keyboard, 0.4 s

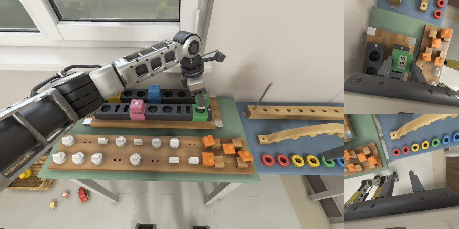R 398 334 141, 1 98 17, 100 0 -3, 40. L 108 389 387, 34 94 -1, -2 0 -100, 47. Base. Head 2 52. Camera 540, 0 78 62, 100 0 0

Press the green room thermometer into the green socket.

L> d1 f4 w1 x10
